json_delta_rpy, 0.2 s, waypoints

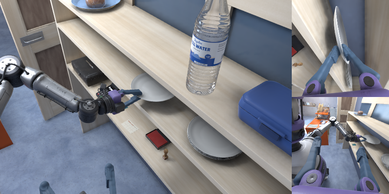R 283 -150 275, 14 97 -18, 97 -17 -17, 100. L 650 210 50, 99 -3 -10, 10 -1 99, 3. Camera 243 -408 683, 44 61 -66, 82 -58 1

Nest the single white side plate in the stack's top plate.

{"right": {"position": {"x": -0.3, "y": -0.4, "z": 0.0}}, "left": {"position": {"x": 1.1, "y": -37.2, "z": 8.0}, "rotation": {"roll": 0.0, "pitch": 0.0, "yaw": -2.0}, "grip": 0.00}}
